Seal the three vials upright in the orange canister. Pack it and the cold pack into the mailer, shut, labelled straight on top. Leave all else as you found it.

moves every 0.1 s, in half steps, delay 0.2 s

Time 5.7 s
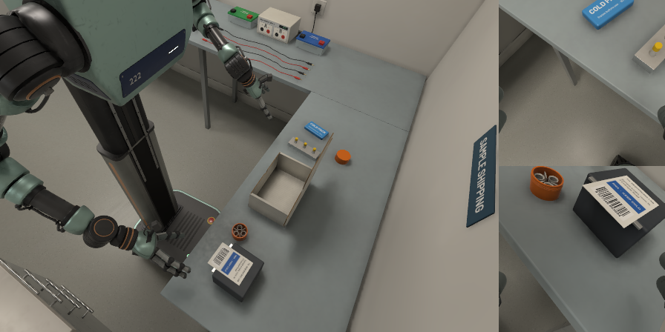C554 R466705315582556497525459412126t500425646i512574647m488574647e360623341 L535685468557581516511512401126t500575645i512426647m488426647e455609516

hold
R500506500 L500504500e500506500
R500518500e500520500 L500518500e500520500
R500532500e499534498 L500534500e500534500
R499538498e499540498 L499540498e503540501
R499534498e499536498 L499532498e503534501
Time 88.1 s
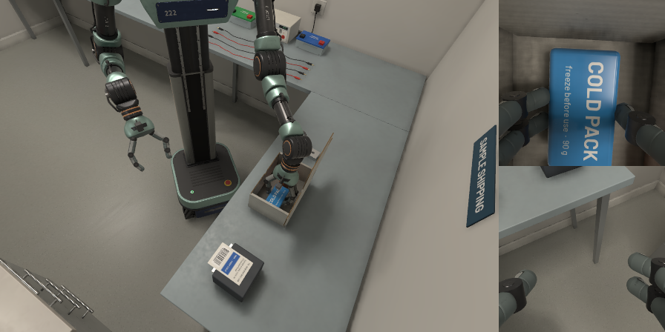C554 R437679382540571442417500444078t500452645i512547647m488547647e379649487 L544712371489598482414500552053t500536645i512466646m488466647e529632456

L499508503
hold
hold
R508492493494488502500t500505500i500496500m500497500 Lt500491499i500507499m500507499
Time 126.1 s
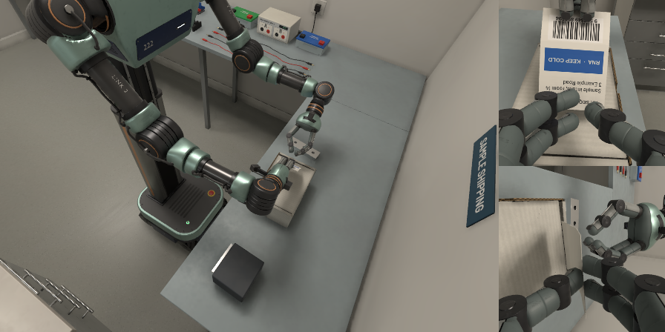C554 R545671375542550576524413544000t500494644i512506647m488507646e451637370 L557680401458550424412500548004t500511645i512490647m488490647e510641482

hold
R493516494
R489536487
R486544484
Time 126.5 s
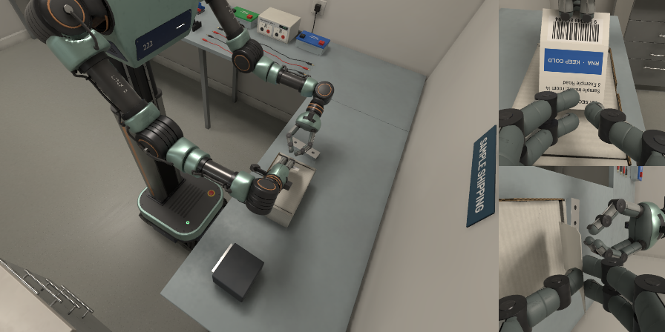C554 R545671375542550576524413544000t500494644i512506647m488507646e451637371 L556680401458550424412500548004t500511645i512490647m488490647e510640482

R487546483 L496498500
R488548485 L489506487
R486546486 L482516475
R488542485 L479522465
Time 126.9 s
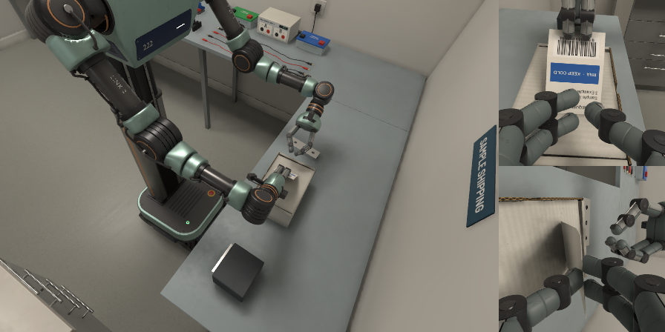C554 R543679373542550576524413544000t500494644i512506647m488507646e451636368 L556680401458550424412500548004t500511645i512490647m488490647e510641482

R491534488 L478524463
R493520494 L478526463
L481526471
L485526482
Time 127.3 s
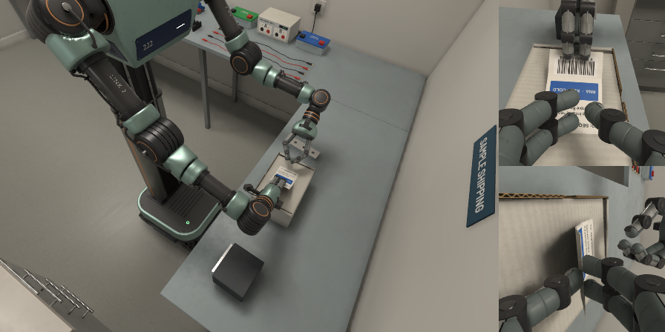C554 R542689369542550576524413543000t500494644i512506647m488507646e453633364 L553684395458550424413500548004t500511645i512490647m488490647e508640477

L492522495
L496512500
hold
L498498501
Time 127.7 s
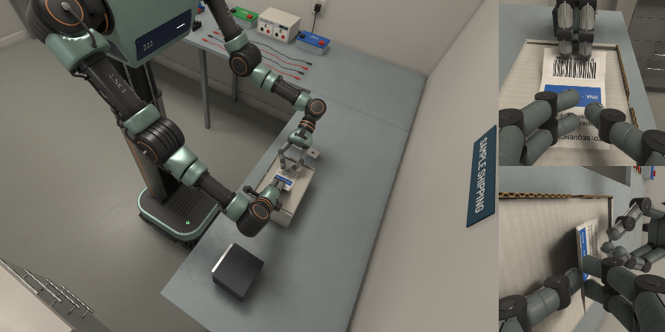C554 R541691369542550576524413544000t500494644i512506647m488507646e453632364 L550691390458550424413500548004t500511645i512490647m488490647e508639473

hold
hold
hold
R495496504
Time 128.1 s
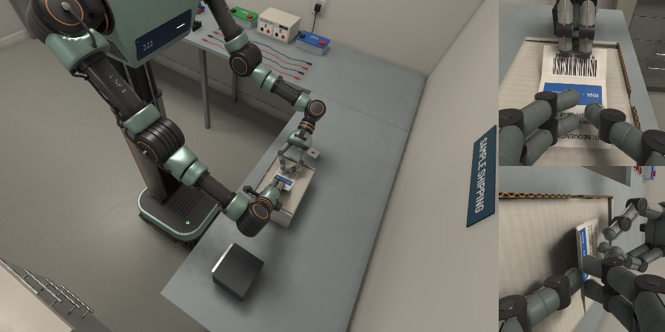C554 R541691369542550576524413544000t500494644i512506647m488507646e453632364 L550692390458550424413500548004t500511645i512490647m488490647e508639473

hold
R494496502
hold
hold
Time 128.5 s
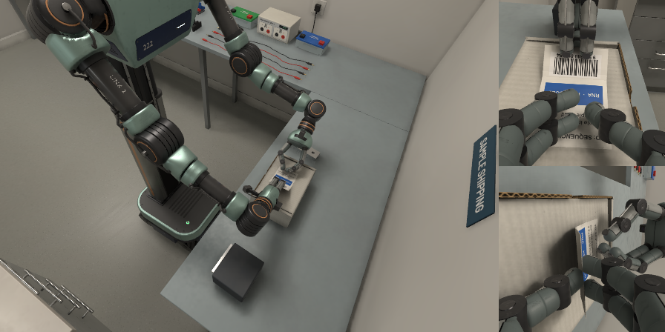C554 R541691369542550576524413544000t500494644i512506647m488507646e453633364 L550692390458550424413500548004t500511645i512490647m488490647e508639473

hold
Rt500505498i500495498m500495498 L496500501
R496494501t500499500i500499500m500499500 L496504501
Rt500498500i500502500m500502500 L496508501
Rt500497500i500503500m500503500 L498508501
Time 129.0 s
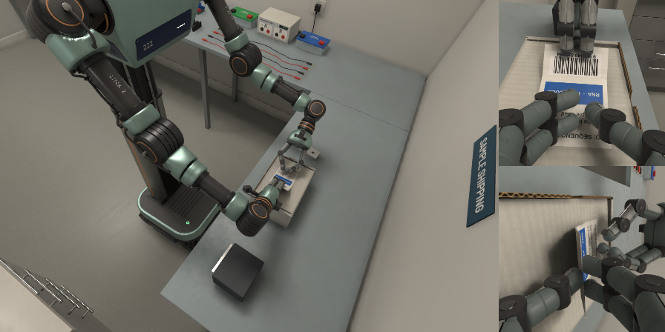C554 R541690369542550576524413544000t500494644i512506647m488507646e453633364 L550692390458550424412500548004t500511645i512490647m488490647e508639473

Rt500496500i500504500m500504500 L499506503
R499496503t500493500i500507500m500506500 L497508503
Rt500492501i500506500m500505500
Rt500492501m500504500 Lm500498501
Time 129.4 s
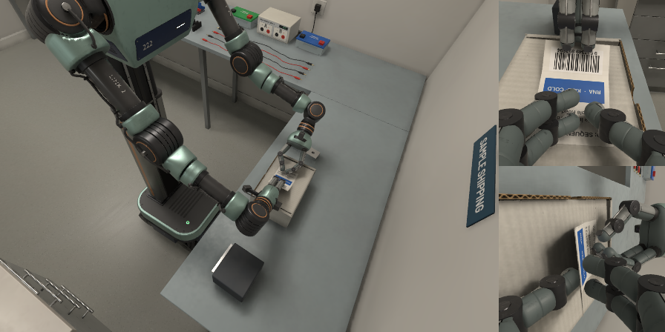C554 R541690369542550576524413544003t500490644i512510647m488510646e453633364 L550693390458549424413501548003t500511645i512490647m488491646e509638472

Rt500494501
Rt500496501
R498498501 Lm500497501
R497498499 L497508503
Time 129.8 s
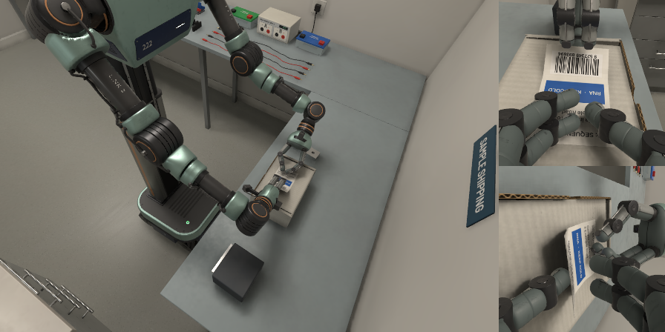C554 R541690369542550576524413544016t500482645i512515647m488514646e453633364 L550693389458549424412501548003t500511645i512490647m488491646e509638472

R494498496 L497510503m500497502
R493496492t500501500 Lm500496502
R493496492 L496510506
R492496490t500504499
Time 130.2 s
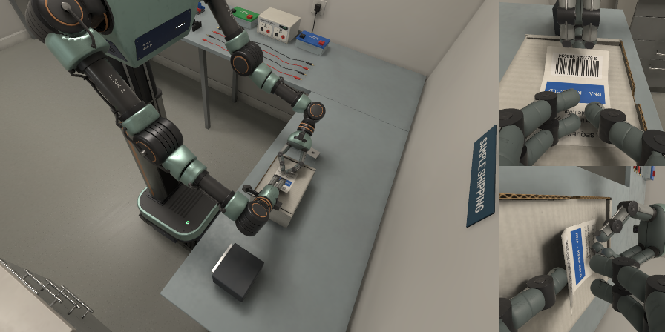C554 R541690369542550576524413544018t500479646i512515647m488515646e453633364 L550693389458549424413501548003t500511645i512490647m488492645e510638472

R492496490 Lm500495503
R492496490t500505498 Lm500494503
R494496489t500505498
R494496489t500506498
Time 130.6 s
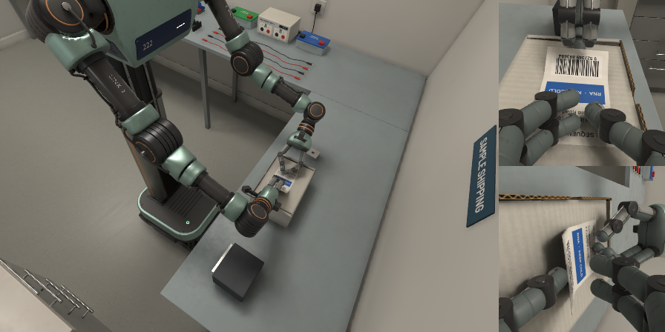C554 R540690368542550576524413544018t500480647i512515647m488515646e452633364 L550693389458549423413501548003t500511645i512490647m488492646e509638472

R494496489t500506498 Lm500494503
R494496489 Lm500493503
R494494489t500505497
R494494489t500505497
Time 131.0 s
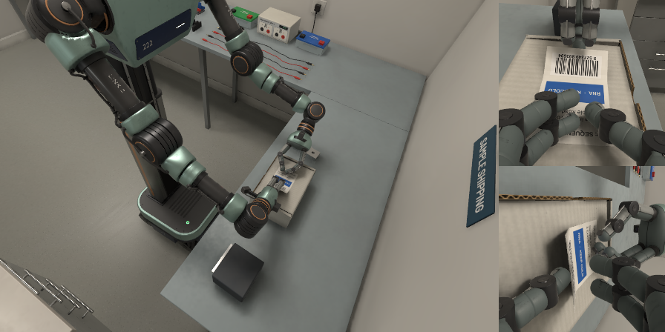C554 R540690368542550576524413543016t500482646i512515647m488515646e452633364 L550693389458549423413501549003t500511645i512490647m488491646e509638472

R496498495t500501500
Rt500498501
R500498500t500497502 Lm500493502
Rt500498501
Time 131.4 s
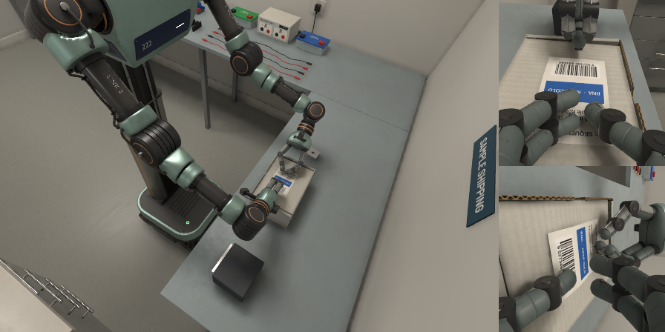C554 R539689366542550576524413544011t500486644i512515647m488515646e452633363 L550693389458549424413501548003t500511645i512490647m488491646e510638472

Lm500492502
Lm500492503
hold
R501500502
R503500503
hold
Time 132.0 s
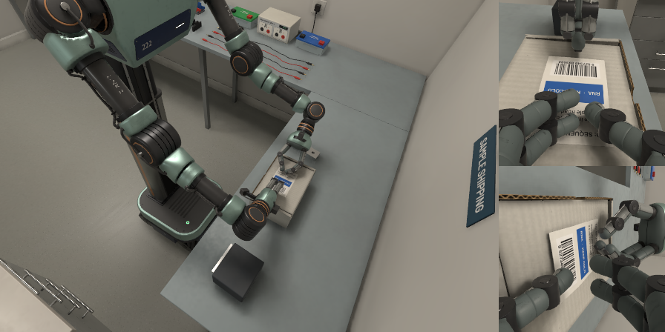C554 R539689366542550576524413544013t500484645i512515647m488515646e452633363 L550693389458549424413501549004t500511645i512490647m488490646e510638472

R501500502
Lm500492504
hold
R497498497 L498508505
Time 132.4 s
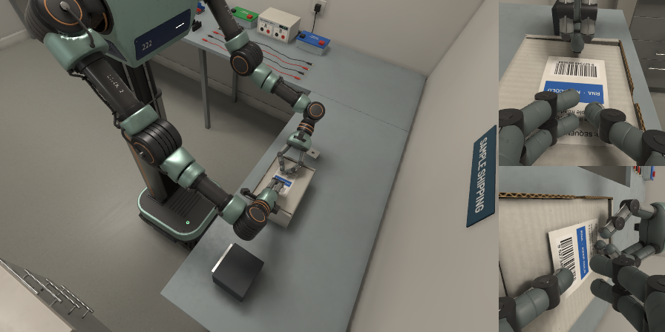C554 R539690366542550576524413544013t500484645i512515647m488515646e452632362 L550693389458549424413501549004t500511645i512490647m488490646e510638472

R489494481 L498500505
R478488463 L494492496m500491503
R470470449 L477492462
R463456441501504502500 L461494435m500497500
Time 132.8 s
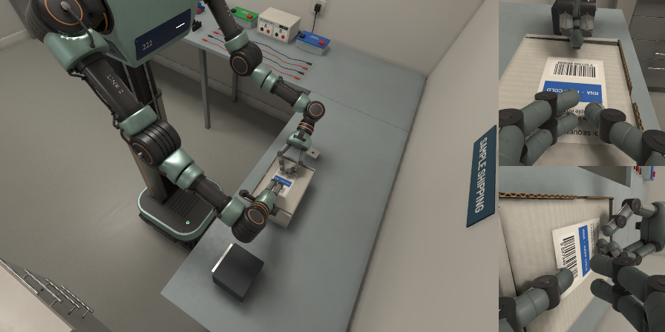C554 R538689364542550576524413544013t500484645i512515647m488515646e452632362 L550693390458549424413501549004t500511645i512490647m488489648e509639473

R458450443505510502500 L468500454m500505498
R456456457511518507500 L486506486m500507497
R464472479516524509500 Lm500506498
R473490497519528510500 Lm500505498
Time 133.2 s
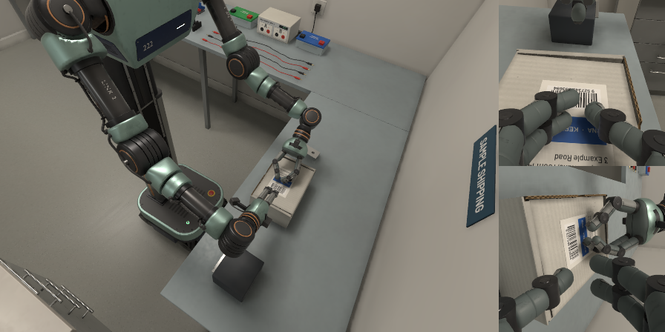C554 R530681351545549575528413540013t500484645i512515647m488515646e444635357 L544693380458550424413500548006t500511645i512490647m488485648e506638467

R478500504519530512500 L500496506m500505498
R477502502519532512500 L507492508
R477500502519530512500 L536490521m500502500
R477498502519528510500 L562492535m500499501
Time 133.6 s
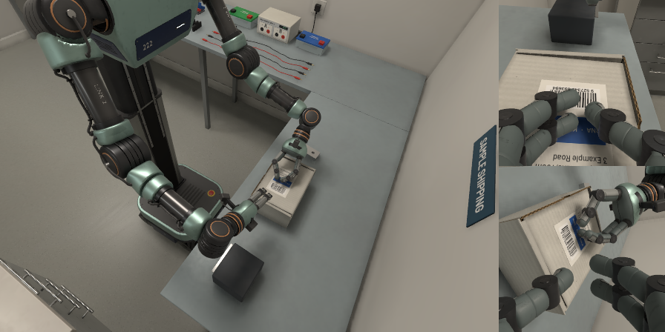C554 R525679349556544570542412521013t500484645i512515647m488515646e432641357 L544693380458550424413500548004t500511645i512490647m488490646e506638467

R477498502519530510500 L552500530
R478500504519530510500 L522508513
R475500503519530512500 L500508504
R475498501519530512500
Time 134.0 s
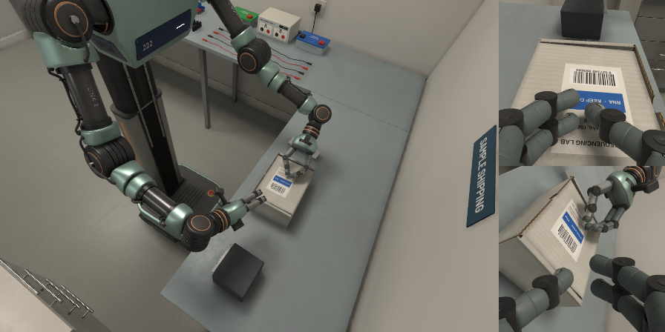C554 R521679349566540563551414502013t500484645i512515647m488515646e419646360 L554692385458550424413500549004t500511645i512490647m488491647e516631467

R475498501519532512500 L495496504
R477500502519532510500 L494490500
R478500504519530510500 L482490475m500499500
R478498504519530510500 L468496448
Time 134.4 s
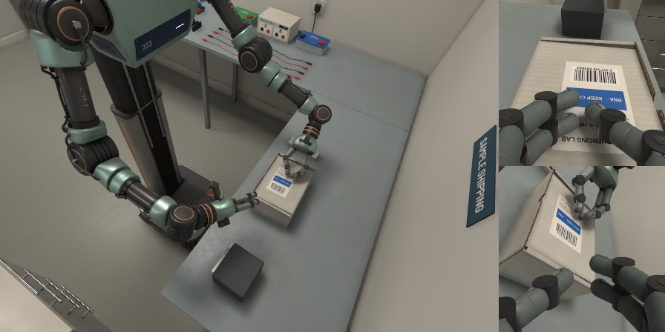C554 R516679349577538551556421474013t500484645i512515647m488515646e407648363 L554693385458550424413500548004t500511645i512490647m488490647e517630467

R477498502519530512500 L473502457
R477500500519530512500 L488508485
R477498502519532512500 L496506501
R479498506519532510500
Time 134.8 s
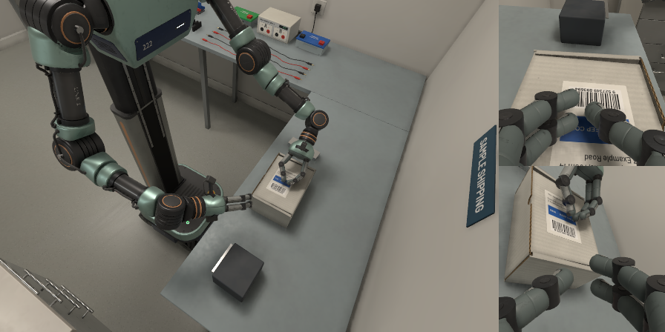C554 R511679348584539538554432451013t500484645i512515647m488515646e395649367 L550693377458550424413500549004t500511645i512490647m488490646e515629463

R479498506519530512500 L498496505m500499501
R479498501519530512500 L496490501
R479498501519532512500 L483490477
R477498502519532512500 L469494450
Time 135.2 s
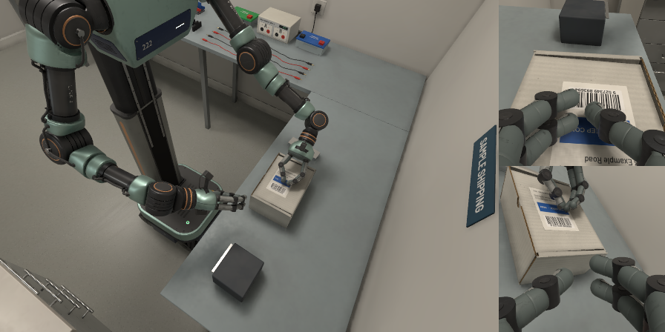C554 R507679349587541526547443433013t500484645i512515647m488515646e386648371 L550693377458550424413500549004t500511645i512490647m488490646e515629462

R477498502519530512500 L474502458
R477498502519530512500 L487508483
R480498503519530512500 L498506501
R481498505519532512500
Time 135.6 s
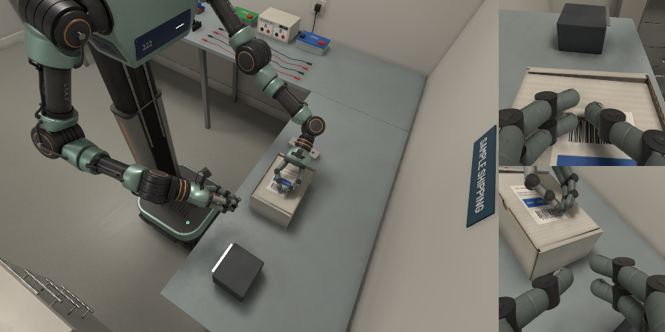C554 R503679348588547511534457416013t500484645i512515647m488515646e380647375 L546692370458550424413500549004t500511645i512490647m488490647e515626458

R480498503519532512500 L498496505
R480498503519530512500 L494492507
R481498501517528511500 L481492513
R482498503516526509500 L467494521
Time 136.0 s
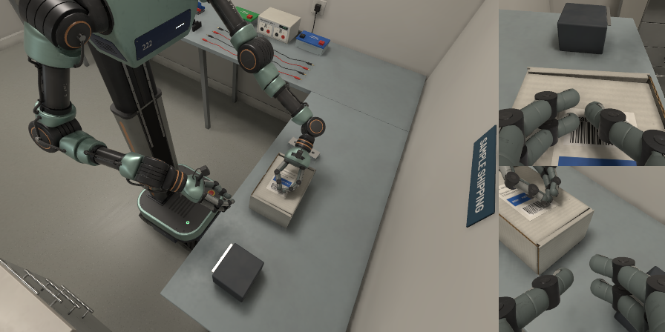C554 R498679348584555497514474404013t500484645i512515647m488515646e376647380 L546693369458550424413500548004t500511645i512490647m488490647e516624457

R482498504516526509500 L465498521
R482496503517528511500 L477504513
R481498501518530513500 L493508505
R483498500518528513500 L501506502
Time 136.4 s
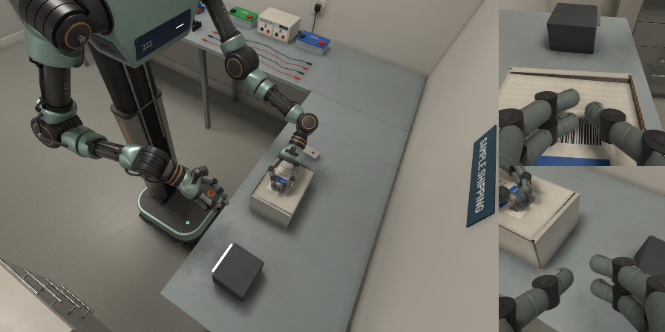C554 R494679348578561488495487401013t500484645i512515647m488515646e375647385 L540692372458550424412500548004t500511645i512490647m488490647e505636462

R484498502516526509500 L503500503
R488498502511518507500 L501494504
R491498503508512505500 L490490508
L470492517
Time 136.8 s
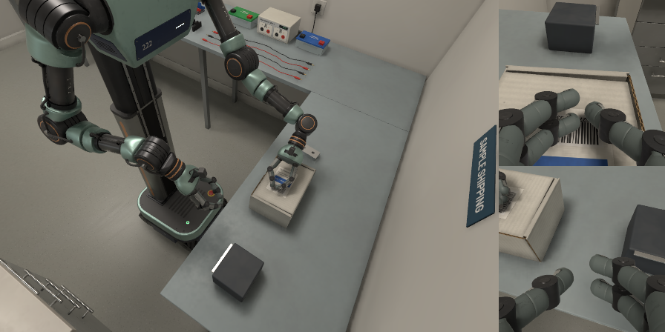C554 R491679347571568482478497402013t500484645i512515647m488515646e377648389 L540693372458550424413500549003t500511645i512490647m488491646e505636462

L460500523
L473506514
L491508505
hold
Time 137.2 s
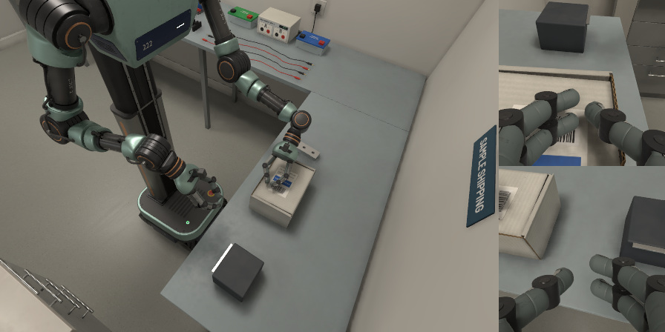C554 R490679348568571481473500404013t500484645i512515647m488515646e377649390 L535693376458550424412500548004t500511645i512490647m488490647e498642465

L503500501
L501494502
L506490515
L520490542
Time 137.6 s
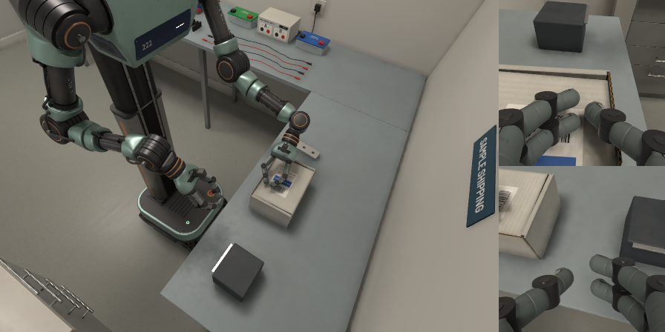C554 R490679348568571481473500404013t500484645i512515647m488515646e378649390 L534693375458550424412500548003t500511645i512490647m488491646e497642465

L527498556
R499498503 L518506536
L505508513
hold
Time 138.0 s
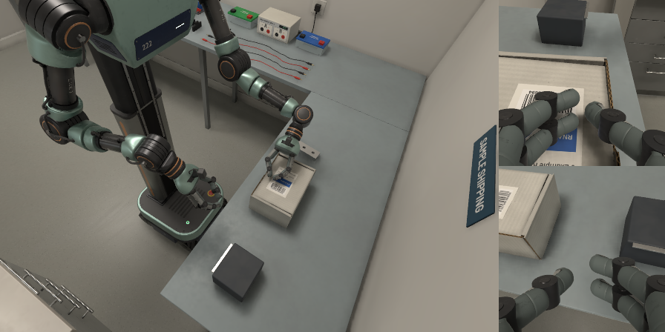C554 R490679348568571481473500404013t500484645i512515647m488515646e378649390 L538692382458550424412500548004t500511645i512490647m488490647e498643470

L497500499
L498494501
L505490513
L519490540
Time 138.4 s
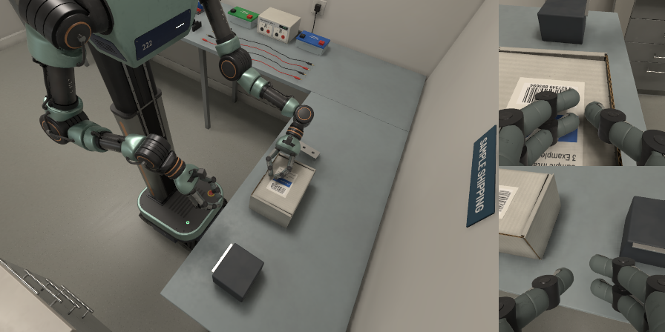C554 R490679348568571481473500404013t500484645i512515647m488515646e378649390 L539693384458550424412500548004t500511645i512490647m488490646e499643471

L526498554
L518506536
L505508513
L500504500
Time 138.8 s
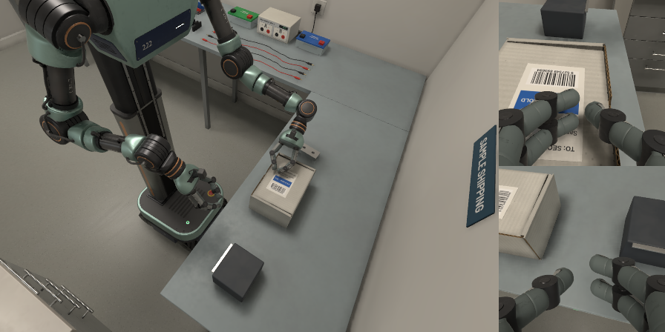C554 R490679348568571481473500404013t500484645i512515647m488515646e378649390 L543693391458550424412500548004t500511645i512490647m488490647e501644475

L498500501
L498494501
L498490501
L498490501
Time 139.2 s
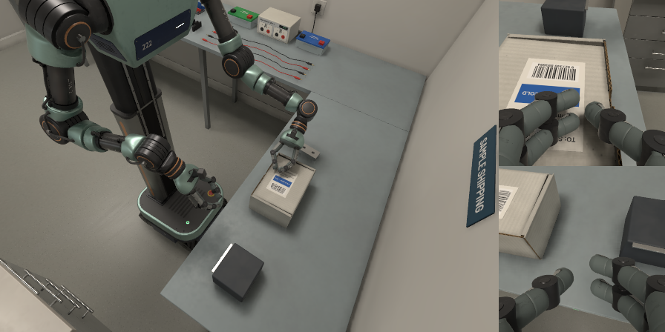C554 R490679348568571481473500404013t500484645i512515647m488515646e378649390 L543693391458550424412500548004t500511645i512490647m488491646e502644475

hold
hold
hold
hold
hold
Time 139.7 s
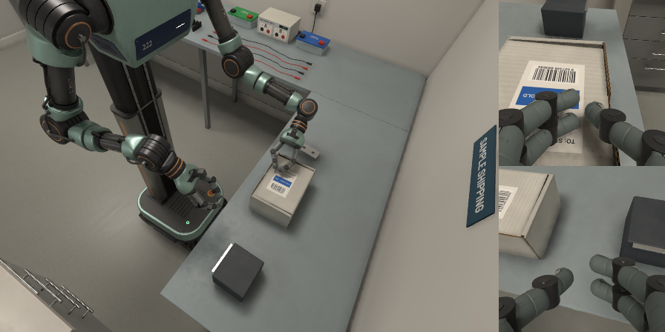C554 R490679348568571481473500404013t500484645i512515647m488515646e378649390 L543692391458550424412500548004t500511645i512490647m488490647e501644476

hold
R496498501
hold
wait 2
L506476515t500507500i500493500m500493500
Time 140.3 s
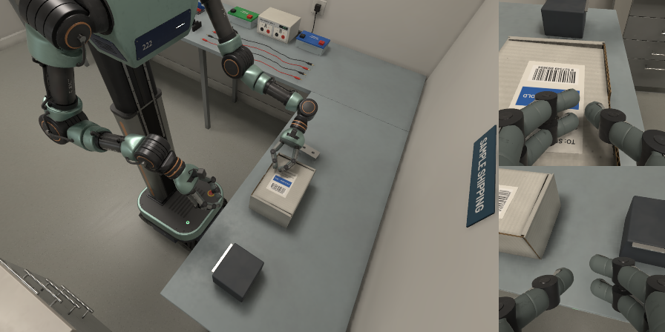C554 R490679348568571481473500404013t500484645i512515647m488515646e377649390 L543692391458550424412500548004t500511645i512490647m488490647e501644476

L511454530502496499500t500515500i500485500m500485500
R499498503 L510454550504482500500t500523500i500477500m500477500
L505466566507466502500t500522500i500478500m500477500
L501476577509454501500
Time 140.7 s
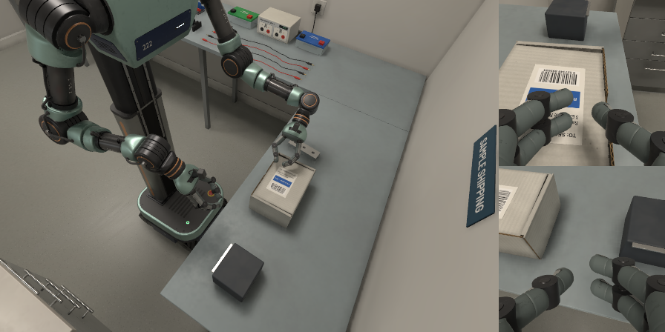C554 R490679347568571481473500404013t500484645i512515647m488515646e377649390 L545686395461551424411500546022t500521645i512481647m488481647e501645478

L497484578510448503500
L498490580511446502500
L499490577511446502500m500499500
L499492577511444502500i500499500
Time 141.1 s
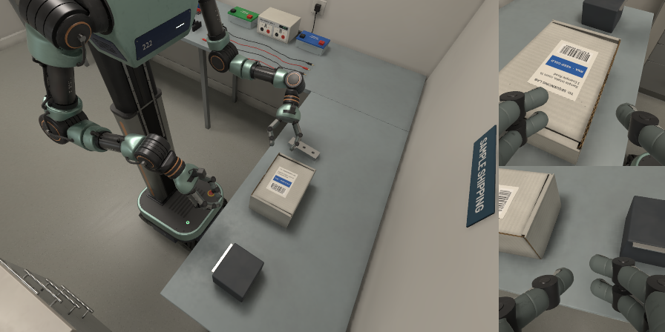C554 R490679348568571481473500404013t500484645i512515647m488515646e377649390 L546682409484556419402497517058t500538645i512464647m488463647e487652497

L499492577511442502500
L499490577511442500500
L498490575511444500500
L499492573511446502500
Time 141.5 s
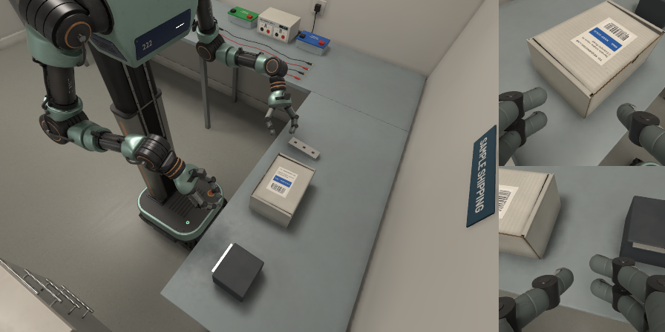C554 R490679348568571481473500404013t500484645i512515647m488515646e377649390 L547681426516563424403496476060t500539645i512462647m488462647e472652514

L500492564510450503500
L501494553509460501500
L499496539506470500500
L499498522504484500500
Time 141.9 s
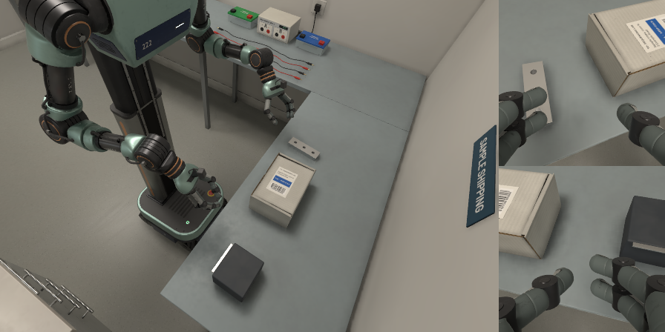C554 R490679348568571481473500404013t500484645i512515647m488515646e377649390 L548679443544569443422498438060t500539645i512462647m488462647e461650524

hold
hold
hold
hold
L498498501
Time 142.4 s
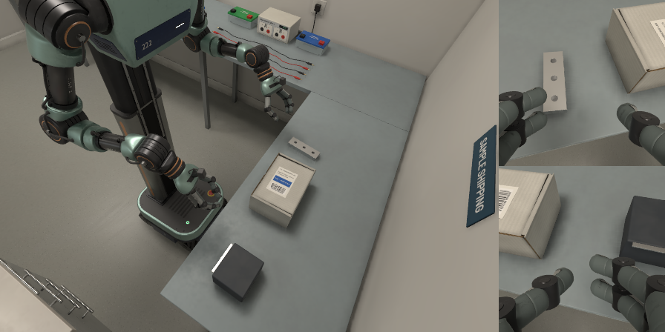C554 R490679348568571481473500404013t500484645i512515647m488515646e377649390 L548679447549571449428500430060t500539645i512462647m488462647e457649525

hold
L498500501
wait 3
Rt500493500i500507500m500507500
Rt500485500i500515500m500515500
Rt500481500i500520500m500520500 L500498500
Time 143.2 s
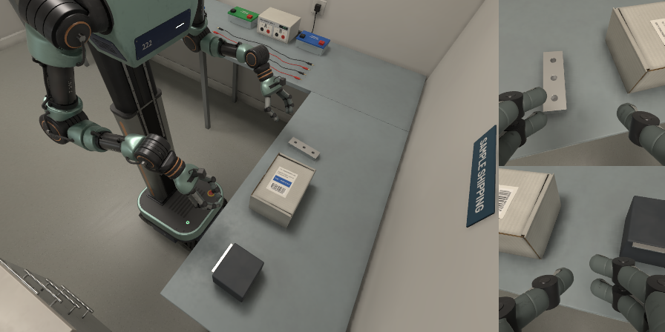C554 R490679348568571481473500404014t500484645i512515647m488515646e377649390 L548679447549571449428500430060t500539645i512462647m488462647e457649525

hold
Rt500492500
L498498501
Rm500501500
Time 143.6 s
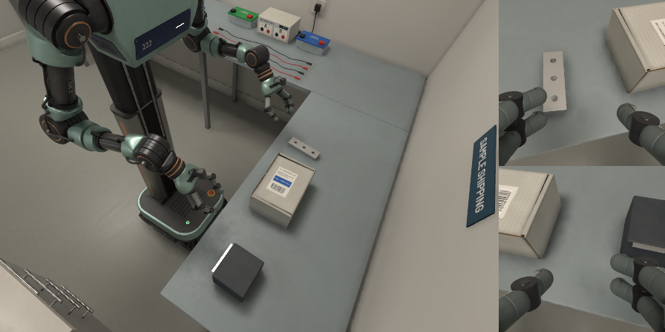C554 R490679348568571481473500404051t500465646i512534647m488534647e377649390 L548679447549571449428500430060t500539645i512462647m488462647e457649525

hold
hold
hold
hold
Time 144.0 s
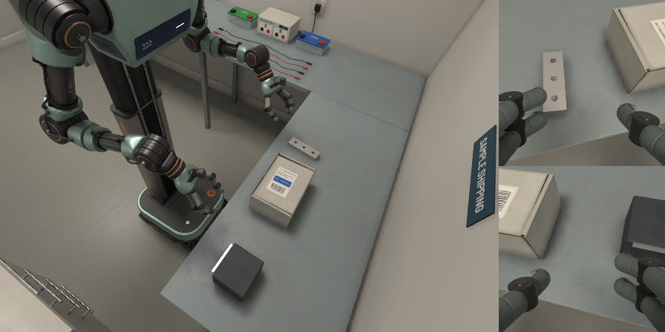C554 R490679348568571481473500404055t500464646i512536647m488535646e377649390 L548679447549571449428500430060t500539645i512462647m488462647e457649525

hold
hold
hold
hold
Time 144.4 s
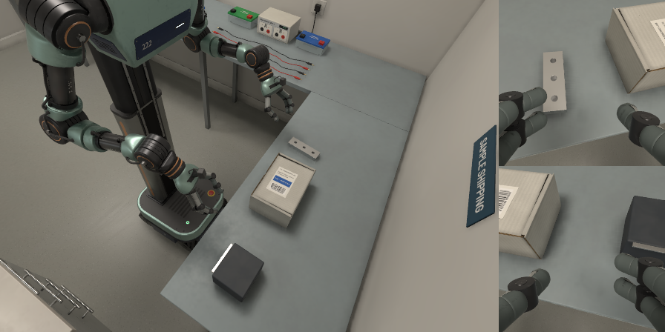C554 R490679348568571481473500404055t500464646i512536647m488535646e377649390 L548679447549571449428500430060t500539645i512462647m488462647e457649525

done
